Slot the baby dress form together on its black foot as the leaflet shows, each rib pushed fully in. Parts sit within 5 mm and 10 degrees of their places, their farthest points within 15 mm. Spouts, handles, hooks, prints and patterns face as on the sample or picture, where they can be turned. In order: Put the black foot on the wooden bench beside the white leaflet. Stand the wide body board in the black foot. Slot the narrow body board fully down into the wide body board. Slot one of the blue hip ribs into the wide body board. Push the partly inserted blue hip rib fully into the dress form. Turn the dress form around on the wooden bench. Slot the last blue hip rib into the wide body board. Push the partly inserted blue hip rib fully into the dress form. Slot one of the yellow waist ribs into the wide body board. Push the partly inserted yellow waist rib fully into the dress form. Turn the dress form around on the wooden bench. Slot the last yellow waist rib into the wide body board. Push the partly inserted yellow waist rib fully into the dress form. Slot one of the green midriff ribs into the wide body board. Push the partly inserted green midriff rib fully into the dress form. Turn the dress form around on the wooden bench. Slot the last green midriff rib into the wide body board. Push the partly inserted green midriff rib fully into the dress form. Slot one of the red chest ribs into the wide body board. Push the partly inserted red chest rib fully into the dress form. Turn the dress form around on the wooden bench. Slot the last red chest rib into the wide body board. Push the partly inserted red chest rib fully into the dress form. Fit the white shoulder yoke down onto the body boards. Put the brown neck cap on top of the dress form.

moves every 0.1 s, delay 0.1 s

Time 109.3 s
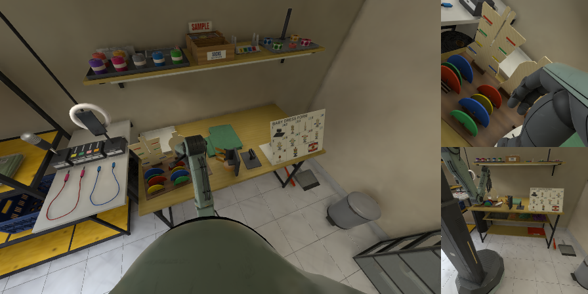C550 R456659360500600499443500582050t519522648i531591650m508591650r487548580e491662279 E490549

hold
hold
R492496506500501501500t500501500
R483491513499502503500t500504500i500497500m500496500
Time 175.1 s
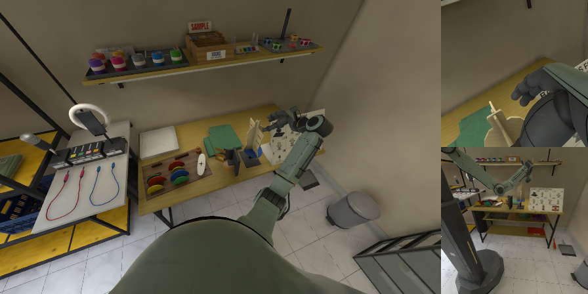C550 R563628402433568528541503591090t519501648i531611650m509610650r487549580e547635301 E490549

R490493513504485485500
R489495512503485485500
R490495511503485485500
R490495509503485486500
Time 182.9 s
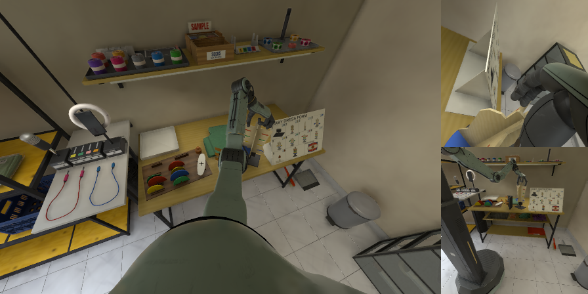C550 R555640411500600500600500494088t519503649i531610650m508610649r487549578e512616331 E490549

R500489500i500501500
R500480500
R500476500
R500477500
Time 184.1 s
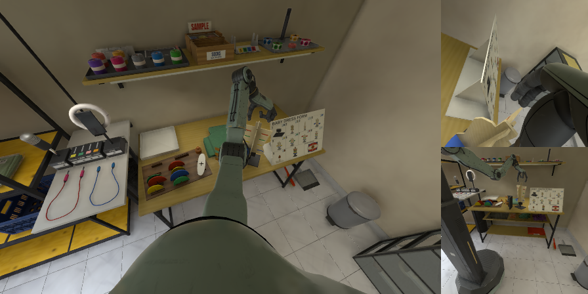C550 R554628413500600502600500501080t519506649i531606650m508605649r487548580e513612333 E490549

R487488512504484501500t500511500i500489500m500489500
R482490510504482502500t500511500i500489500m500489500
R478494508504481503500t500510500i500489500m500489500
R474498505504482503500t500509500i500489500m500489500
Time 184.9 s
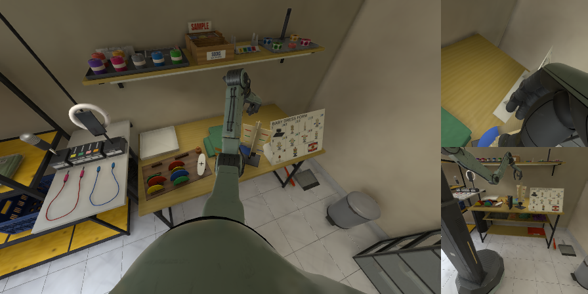C550 R532626418487599510585506553028t520531649i531578650m508577650r487548580e508623327 E490549

R461514490503482505500t500509500i500494500m500496500
R460517488502482506500t500506498i500495499m500496499r500500499
R460519487502481506500t500499500i500498500m500499500r500501500
R460521485502481506500t500501500m500499500r500501500
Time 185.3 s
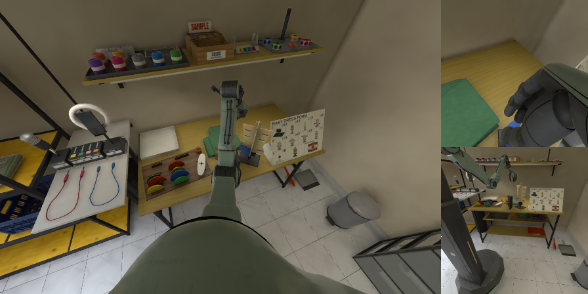C550 R514633413477597509566509575014t520539648i531572650m508573649r487548579e505634319 E490549

R460523484502482506500t500507498i499496499m500497499r500500499
R460524483502482506500t500500501i500499500m500499500r500499500
R459525481502482507500t500501500
R459525480502482507500t500497501i501502500m500502501r500500501
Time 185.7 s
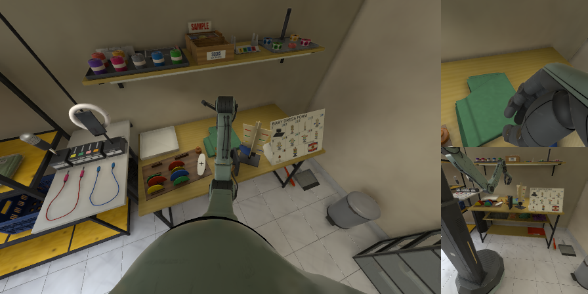C550 R495643405468594504542510590012t520540648i530571650m508572649r487548579e502644309 E490549

R460526480502482507500
R460527479502482507500i500501500
R459528478503482507500
R459528478503482507500
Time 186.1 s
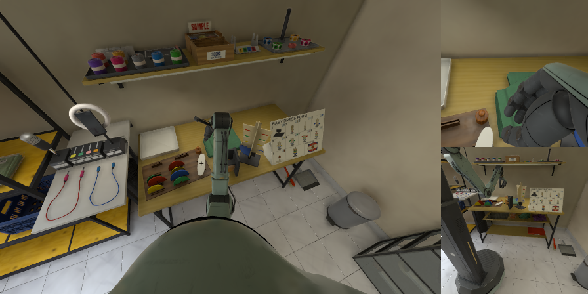C550 R477654395459591498515509599014t520539648i531573650m508573650r487548580e500653297 E490549

R459528478502482507500
R459529478502482507500
R459531477503482507500
R461532477503483507500
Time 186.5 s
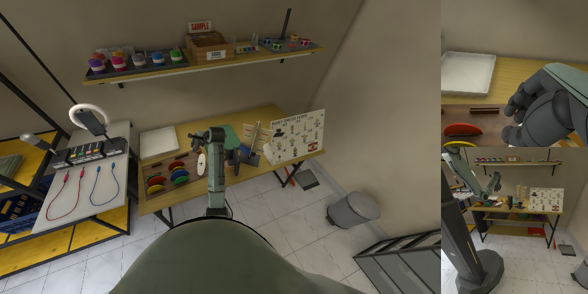C550 R459666385452587489486505599014t520539648i531573650m508573650r487548580e497659286 E490549

R462533477502485506500
R464534479502486506500
R468536481502488506500
R476533486501492504500
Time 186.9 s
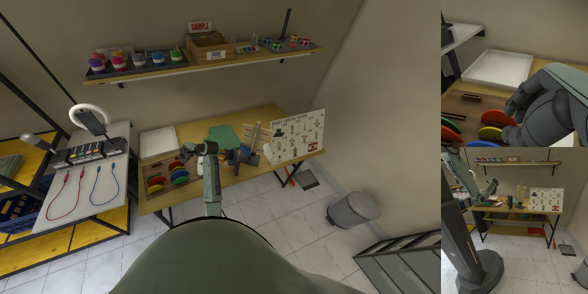C550 R443681375448583482465499594014t520539648i531573650m508573650r487548580e496662278 E490549

R484526491501495502500
R492515495500497501500
hold
hold
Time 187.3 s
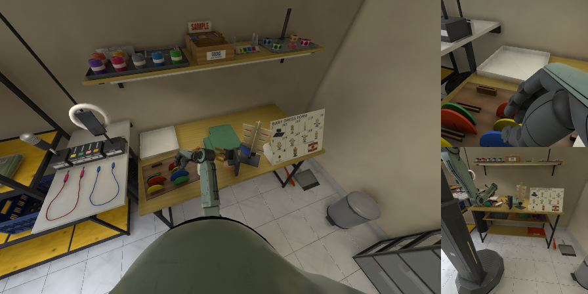C550 R438688372448583479460498592014t520539648i531573650m508573650r487548580e495663275 E490549

R501500501
R500502501
R498509500
R496518498500501500500
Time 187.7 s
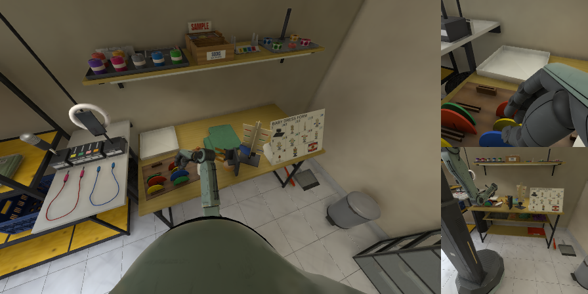C550 R438689373448582479460498592014t520539648i531573650m508573650r487548580e495663275 E490549

R495523497
R495523497
R496520498
R497516499
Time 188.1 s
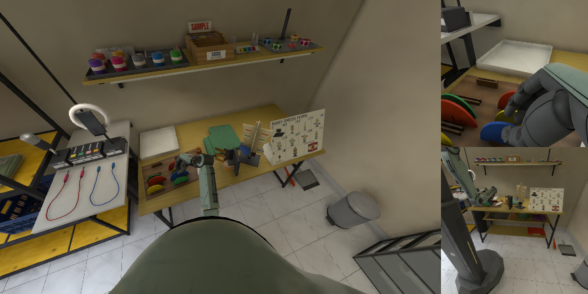C550 R436699372447582479461498592014t520539648i531573650m508573650r487548580e495664273 E490549

R498509499
hold
hold
Rt500501500i500499500m500498500
Rt500504500i500495500m500495500
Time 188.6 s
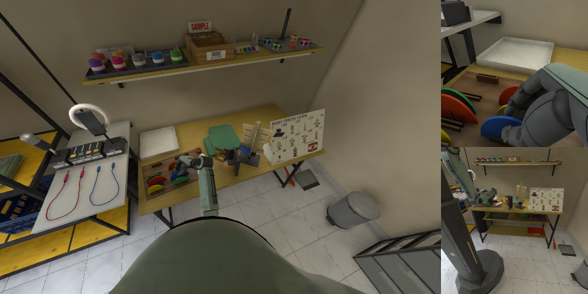C550 R435701371447582480461498592014t520539648i531573650m508573650r487548580e494664272 E490549

hold
Rt500504500i500495500m500495500
Rt500504500i500495500m500495500
Ri500495500m500495500
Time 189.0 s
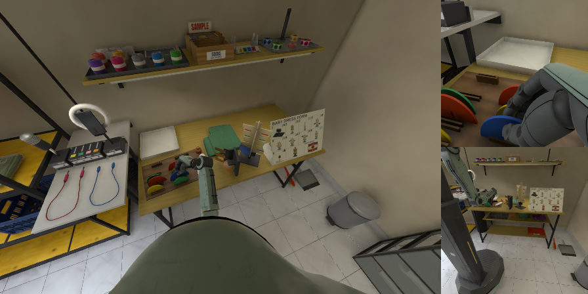C550 R435701371447582480461498592004t520544648i531567650m508567650r487548580e494664272 E490549

Rt500499500m500498500
Rt501512496i499495498m499495497r500500498
Rt502525490i497491495m499490494r500500496
Rt504534485i496487493m499486492
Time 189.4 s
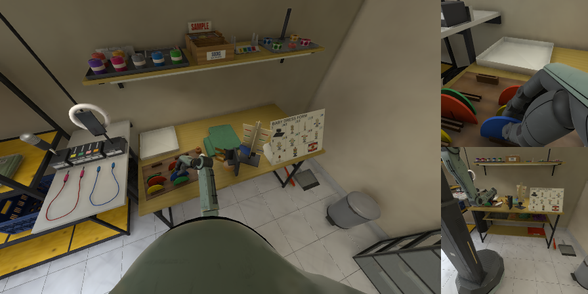C550 R435701371447583480461498592000t520545648i531564650m508564649r487549578e494664272 E490549

R500499500t504531486i497486493r500500496
R500494500i497485493m498485492r500500497
R500488500t504530486i498485494r500500497
R500482500r500500497
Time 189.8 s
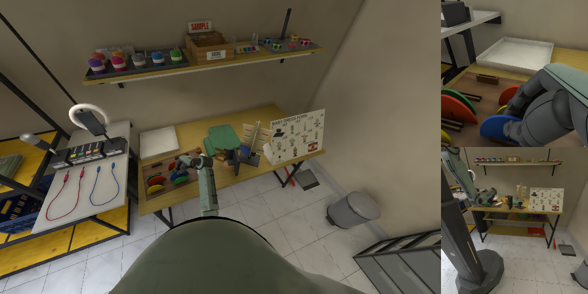C550 R435700371447582480461498592000t520547648i530564649m510564649r487549574e494664272 E490549

R500478500
R500478500r500501497
R500481500
R500489500r500501497
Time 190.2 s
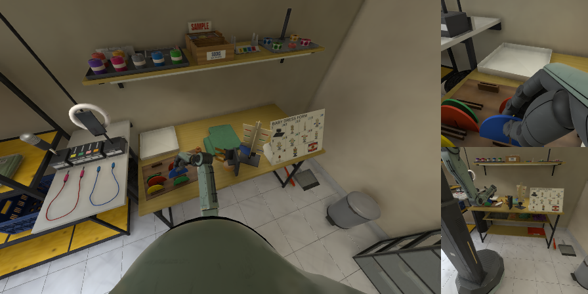C550 R435691371447583480461498592000t520547648i532564649m510564649r487549571e494664274 E490549

R500496500
Rr500501498
hold
R501498500500500501500
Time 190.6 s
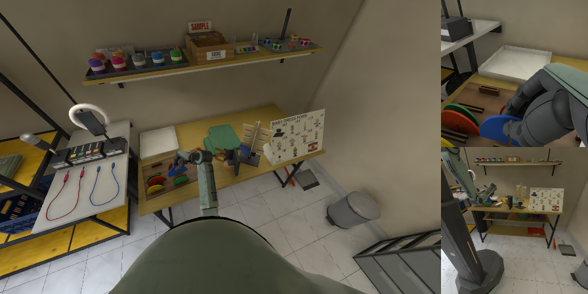C550 R435689371447583480461498592000t520547648i532564649m510564649r487550568e494664274 E490549

R507489501500502502500r500501499
R514479502500505503500
R523470502499508506500
R531466501497510509500
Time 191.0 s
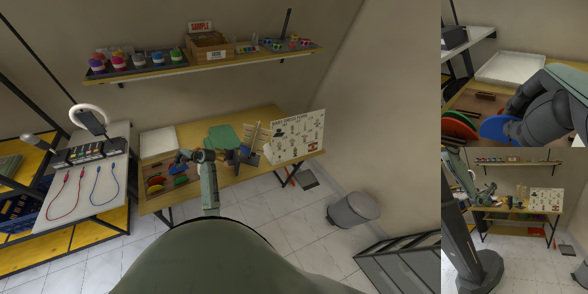C550 R441680372442579483468496595000t520547648i532564649m510564649r487551567e496664273 E490549

R537466501495512511500
R539468500494513511500
R540470500494513511500
R540473499494513511500
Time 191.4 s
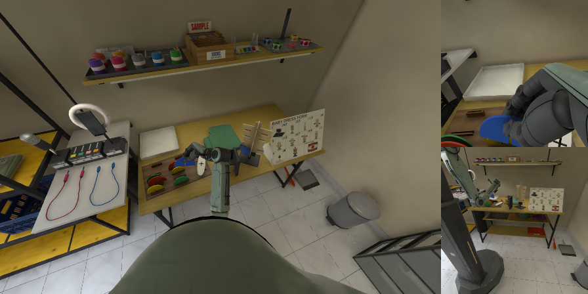C550 R457665373427567491487500599000t520547648i532564649m510564649r487551567e501665270 E490549

R540475498494514511500
R541476498494514511500
R541477497493514511500
R542480497493513511500
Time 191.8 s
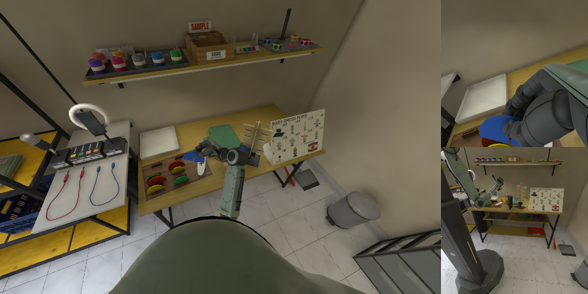C550 R477653372415552504511510599000t520547648i532564649m510564649r487551567e505666267 E490549

R544482497493513511500t504530486m496484491
R545484496492514510500
R546487495492514510500
R547489495492514510500m504487493
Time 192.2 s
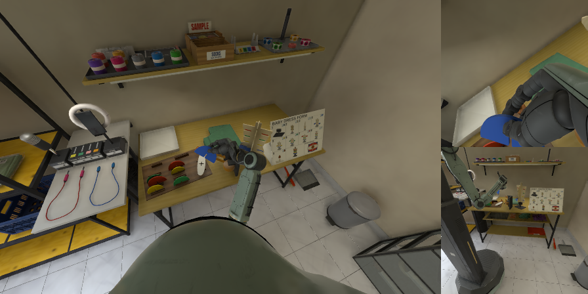C550 R494646371410541515526522594000t521546648i532565650m502562648r487551567e510666266 E490549

R548491495492514509500
R548494495492514509500
R548495495492514509500
R549496495492514509500
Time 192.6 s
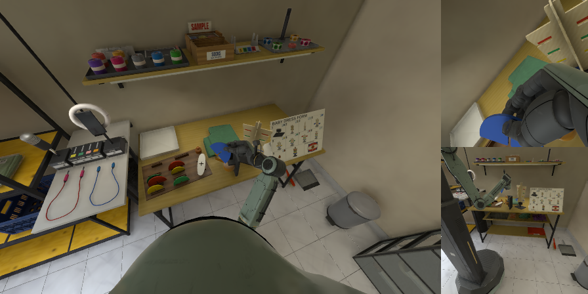C550 R515643369410531531541538583000t522547648i532565650m508563649r487551567e515665265 E490549

R549498495492514509500
R549500495491513510500
R550501496491513509500
R550502496491514508500t501530486i495484493
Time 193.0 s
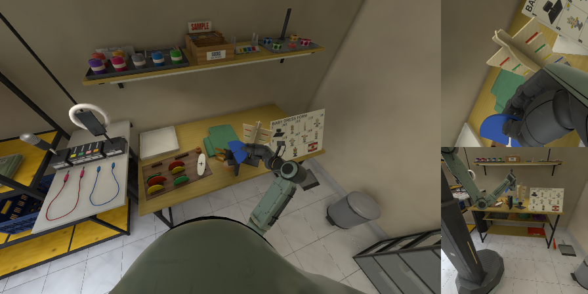C550 R537642368414523546550554568000t522547648i532565650m508563649r487551567e522663266 E490549

R550504496491514508500
R550506497491514508500
R550509498490514507500
R549511500489515506500
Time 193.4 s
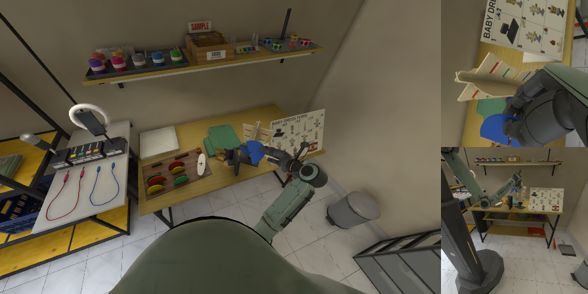C550 R560644367423520560555569548000t521547648i531565650m508563649r487551567e530660268 E490549

R548513502489515505500
R546516504489515504500
R543518508489514502500
R539520511488514500500
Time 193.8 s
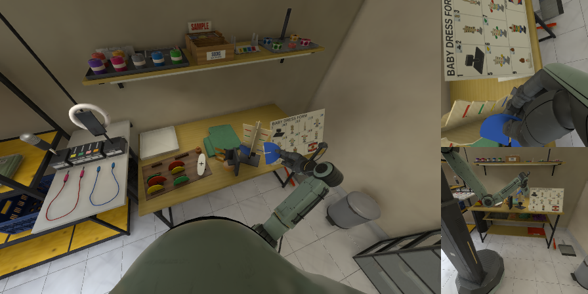C550 R581651369435526572557579523000t521547648i531565650m508563649r487551567e538656272 E490549

R531522516487514498500
R524523520486514497500
R514524525486513495500
R504525529486512494500
